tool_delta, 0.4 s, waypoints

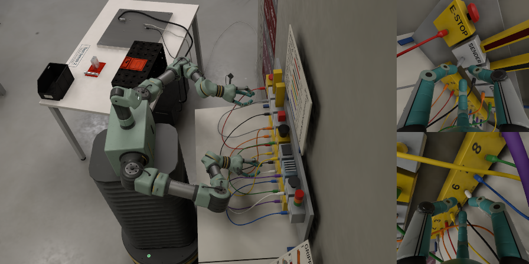R 113 1638 1052, 93 37 1, -37 93 0, 26, tips 0 -21 147, 18 10 147, -18 10 147. L 105 1485 1379, 93 37 3, 37 -93 1, 26, tips 0 21 147, 18 -10 147, -18 -11 146. Base. Camera 2553, -8 78 62, 99 11 0

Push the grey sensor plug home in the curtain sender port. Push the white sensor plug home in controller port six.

R500512554506499500499t500500500i500500500m500500500 L496498548495499500501t500501500i500500500m500500500 B500500500
